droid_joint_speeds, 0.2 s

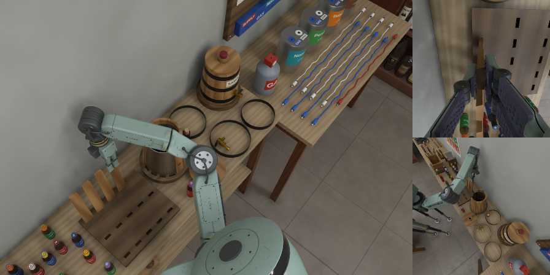R joints 16 122 -83 75 -55 110 125, 675 230 180, -13 -7 -99, -85 -51 14, 10. Torso joints 613. Base. Camera -23 193 1496, 46 -21 -86, -33 -94 6

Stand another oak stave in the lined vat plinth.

[-0.02, 0.04, 0.02, -0.06, 0.02, 0.06, -0.02, 1.00, 0.000, 0.000, 0.000, 0.00]
